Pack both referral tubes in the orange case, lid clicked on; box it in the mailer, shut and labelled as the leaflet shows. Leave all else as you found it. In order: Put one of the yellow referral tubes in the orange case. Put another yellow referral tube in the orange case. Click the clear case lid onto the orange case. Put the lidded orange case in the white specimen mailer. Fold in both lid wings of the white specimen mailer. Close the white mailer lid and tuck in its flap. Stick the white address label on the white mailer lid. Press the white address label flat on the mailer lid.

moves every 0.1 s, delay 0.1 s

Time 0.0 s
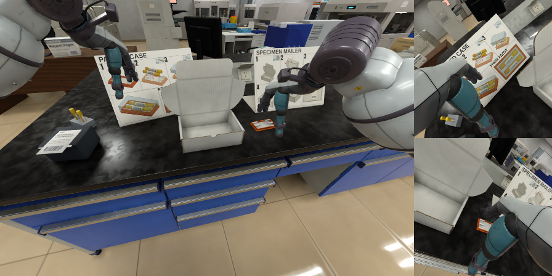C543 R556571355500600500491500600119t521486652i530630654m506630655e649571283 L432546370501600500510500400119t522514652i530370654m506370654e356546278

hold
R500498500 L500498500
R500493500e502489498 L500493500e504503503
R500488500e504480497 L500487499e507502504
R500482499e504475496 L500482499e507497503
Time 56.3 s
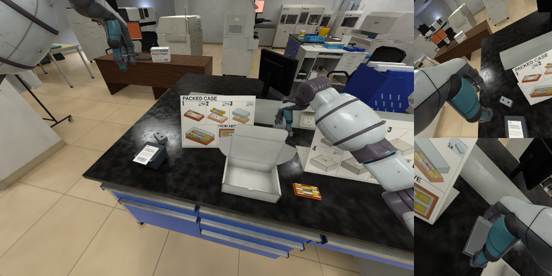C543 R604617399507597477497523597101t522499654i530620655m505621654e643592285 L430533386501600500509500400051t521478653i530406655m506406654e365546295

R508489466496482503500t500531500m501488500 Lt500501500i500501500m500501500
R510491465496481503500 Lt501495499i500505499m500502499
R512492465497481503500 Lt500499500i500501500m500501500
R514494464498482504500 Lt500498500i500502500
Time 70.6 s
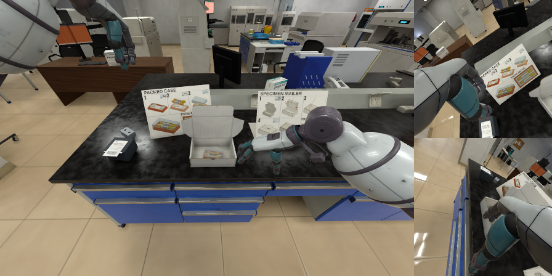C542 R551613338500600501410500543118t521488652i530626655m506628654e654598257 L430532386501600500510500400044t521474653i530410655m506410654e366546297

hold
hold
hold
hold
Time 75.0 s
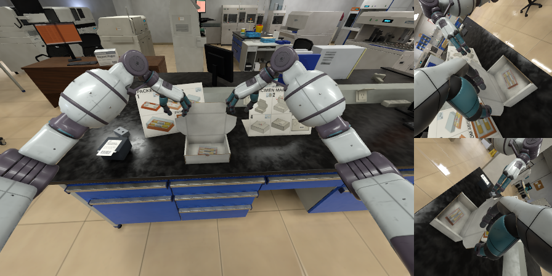C542 R541591402496596528401500488044t521526653i530590655m506590654e616590312 L463591398500596528400500502044t521474653i530410655m506410654e382579302

R497509507500483500500 L498507508500517500500
R498508506500483499500 L498506507500517500500e512492511
R498507506500483499500 L498505506499517500500
R498507506500483499500 L498505506499517501500
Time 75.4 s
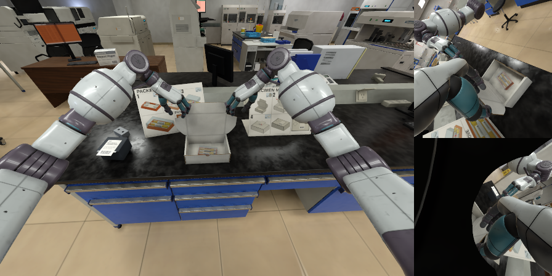C543 R540595405488596525409500459044t521526653i530590655m506590654e611588316 L462594401510596527405501531044t521474653i530410655m506410654e387577306

R498508506500483499500 L498507506500517501500
R498508507500483499500 L498506507500517500500
R498507507500483500500e488485513 L498506507499517500500
R497507506500483500500e492479513 L499505507500517501500
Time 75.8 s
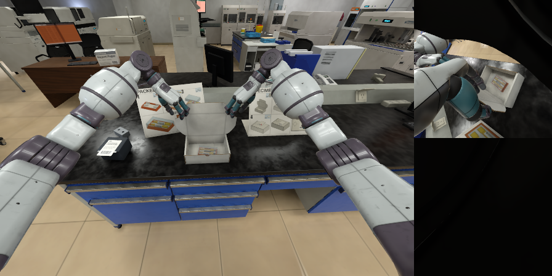C543 R539598407483596522420500439044t521526653i530590655m506590654e604584321 L462596403516596524415501552044t521474653i530410655m506410654e395575312

R498508506500483499500e493477512 L499507507500516501500
R497512506500485499500e492480511 L500512507500514501500
R496516506500488499500e492485509 L501515507500512501500
R496519506e496490505 L503518506
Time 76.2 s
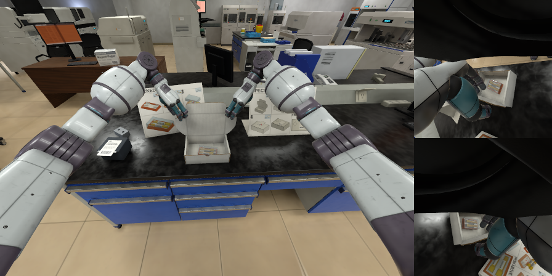C542 R537603409478596517437500422044t521526653i530590655m506590654e601575326 L462600406521596520429501570044t521474653i530410655m506410654e403572317

R496519505e498498502 L504519505500502501500
R498512502e499502500 L502512502
L502504500
hold
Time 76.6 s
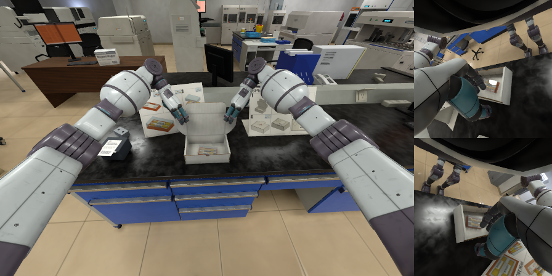C543 R536609410478596516440500420044t521526653i530590655m506590654e600575326 L463606408521596519432501573044t521474653i530410655m506410654e405573317

hold
hold
hold
R499501501
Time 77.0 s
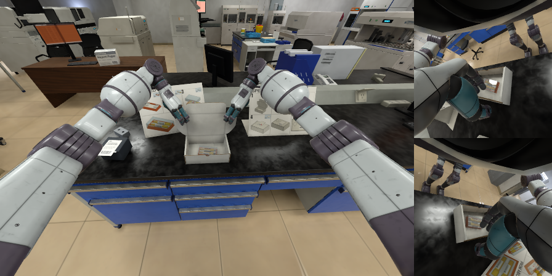C543 R536609410478596517440500420044t521526653i530590655m506590654e600575327 L463607408521596519432500573044t521474653i530410655m506410654e405573317

hold
R500500500500499500500
hold
hold
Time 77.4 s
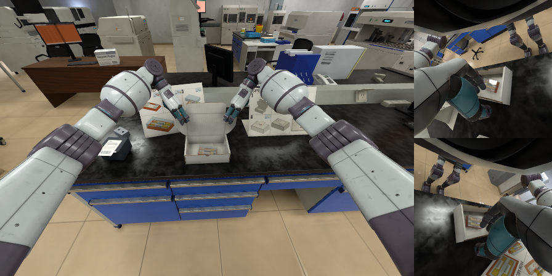C543 R536609411478596516440500420044t521526653i530590655m506590654e600575327 L463607408521596519432500573044t521474653i530410655m506410654e405573317

hold
Rt500502500i500496500m500497500 Lt500497500i500504500m500503500
Rt500504500i500495500m500495500 Lt500495500i500505500m500505500
Ri500495500 Lt500495500i500505500m500505500
Rt500503500i500495500m500495500 Lt500496500i500505500m500505500
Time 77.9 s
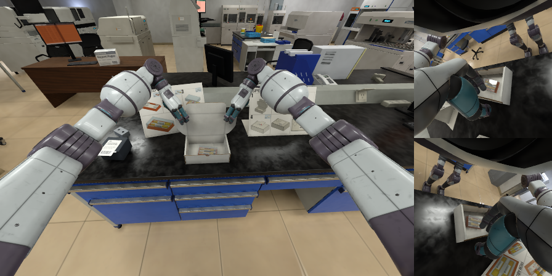C543 R536609411478596516440500420035t522530653i530585655m506585654e600575327 L463607408521596519432500573034t522469653i530415655m506415654e405573317

Rt500503500i500495500m500495500 Lt500496500i500505500m500505500
Ri500495500m500495500 Lt500496500i500505500m500505500
Rt500503500i500495500m500495500 Lt500496500i500505500m500505500
Rt500503500i500495500m500495500 Lt500496500i500505500m500505500
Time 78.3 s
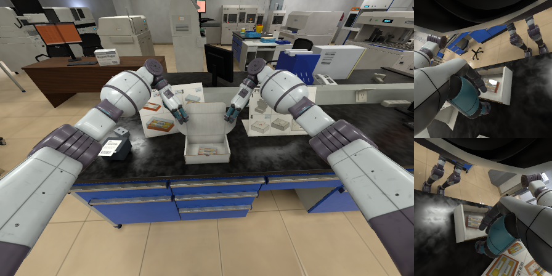C543 R536609411478596516440500420027t522532653i530579655m506580654e600575327 L463607408521596519432500573025t522465653i530421655m506420655e405573317

Rt500503500i500495500m500495500 Lt500495500i500505500m500505500
Rt500504500i500494500m500495500 Lt500495500i500506500m500506500
Ri500494500m500495500 Lt499500500i500506500m500500499
Rt500499500i500494500m499500500 Lt500501500i500506500m500499499
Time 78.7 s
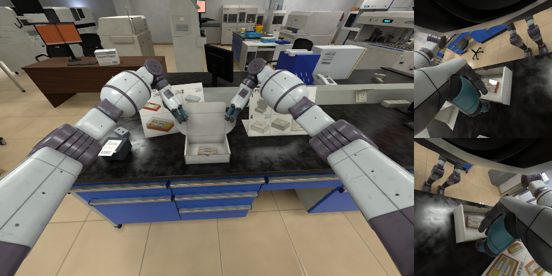C543 R536609411478596516440500420017t522535653i530571655m506575655e600575327 L463607408521596519432500573016t521462654i530429655m506423655e405573317

Ri500494499 Li500506500
Ri500494499 Li500506500
Rt500507499i500497499m500496499 Lt501488497i500507497m500504499
Rt501516497i500493497m501493498 Lt502476493i500513494m500508498
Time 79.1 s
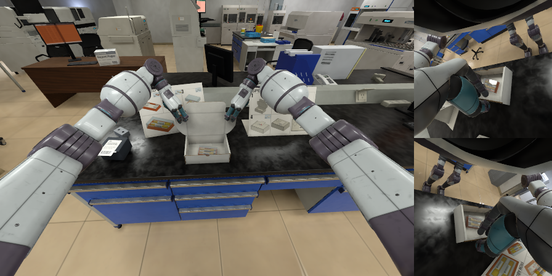C543 R536609411478596516440500420015t522535653i530565654m505575655e600575327 L463607408521596519432500573011t522461653i529436654m506423654e405573317

Lt500498500i500501500m499500500
Rt501512496i500494497m501493497 Lt501492497i500506498m500504498
Rt501512496i499495498m500491496 Lt502482493i499514494m500507496
Rt501514495i499493497 L500500500t503474490i499517492m501510496
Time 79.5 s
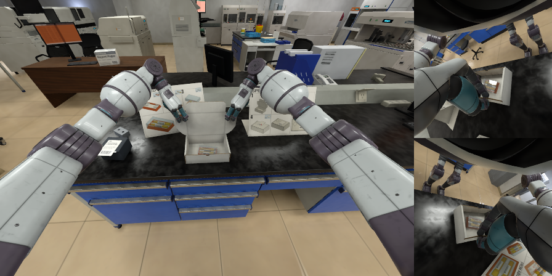C543 R536609411478596516440500420004t522543651i530561652m506573654e600575327 L463607408521596519432500573004t521456652i530439653m506425653e406573317

Rt502517494i499492496m500490495
Rt502519493i500490495 Li499517493
Rt502520493i500489495m501490496 Lt505475490
Rt503522492i500487494m501488495 L500500499t505474490i499518492m500508497
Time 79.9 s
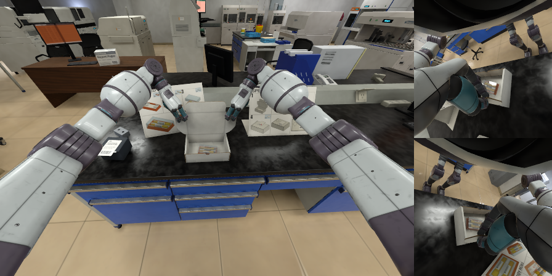C543 R536609411478596516441500420002t522544651i530560651m506572654e600575327 L463607408521596519432501573001t521455652i532441653m506427653e406573317

R500500499
R499500498t502523492i499487494m500488495 L500500499
L500500499
R500499499 L500500499
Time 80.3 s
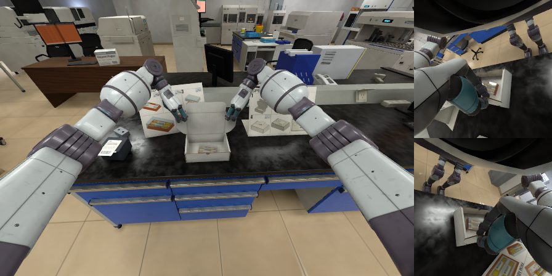C543 R536609410478596516441500420001t522544652i531559652m505571654e600575327 L463607407521596519432501573001t520455652i530441653m506428653e405573317

R500499499t502524491i497486494m501488495 L501500498
R500500498
R499500498
Rt505525491i502484493m501491496 L501500499t507473490i498518491
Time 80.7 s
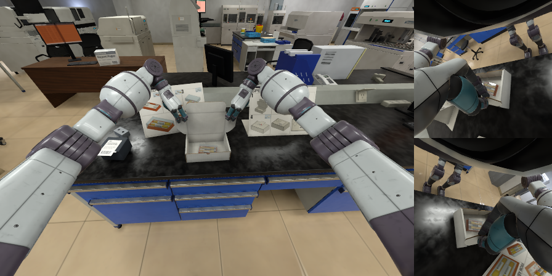C543 R536609409478596516440500420000t520543652i527560652m506568653e601575326 L463607407521596519432500573000t520455652i530441653m506428653e405573317

R499499499500501501500 L501500499500500501500
R499500498 L500500499
L500500499
Rt503526490i496487493
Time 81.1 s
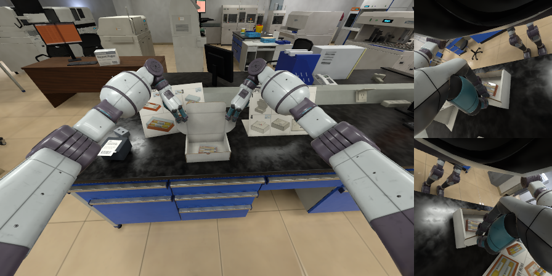C543 R536609409478596516440500420000t522543652i533558652m506568654e601576326 L463607406520596519432500573000t520455652i530441653m506428653e404573317

hold
hold
L501500500
R499499498500504500500 L502500499500495500500
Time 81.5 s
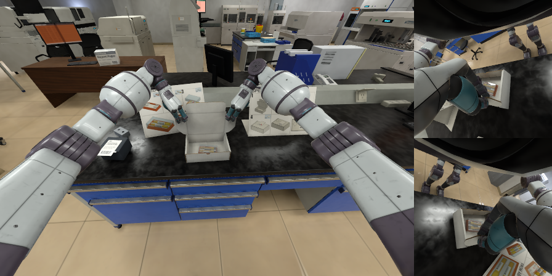C543 R536609409478596516440500420000t520543652i528559652m506567653e602576326 L463607406520596519432500573000t520455652i530441653m506428653e404573317

R498499496500512500500 L503500496500488500500
R497499494501518500500t506526490i501485492 L504499494501483500500
R497499493501519501500 L504499493501481499500
R497499494500519501500 L504500494501481499500
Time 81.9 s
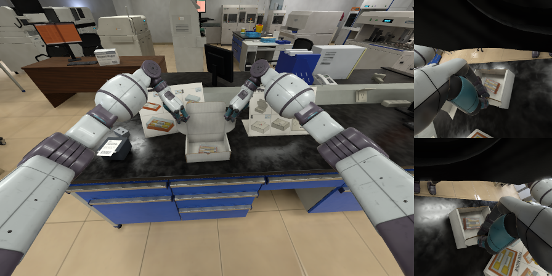C543 R535609407483596521424501435000t520543652i530558652m506567653e609580321 L464607404515596523417499556000t520455652i530441653m506428653e397579312

R496500495500519501500e520507486 L504501495500481499500e480510485
R497501495500519501500 L504501496500480499500t508473490i498519491
R497500495500519501500 L504500496500480499500
R497500495500519501500 L504500495501481500500
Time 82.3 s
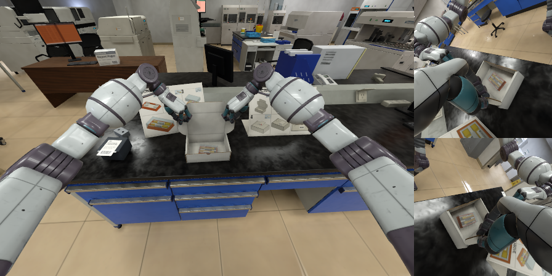C543 R533609405489596525409500459000t520543652i531558652m506568654e616583315 L466607403508596526405500530001t520455652i530441654m506427653e390583306

R496499496500519501500 L504500496501481500500
R496500496500519501500 L504501496500481500500
R496500497500520500500 L504500497500481499500
R495500497500520500500t507526491i498486493 L506500498501480499500
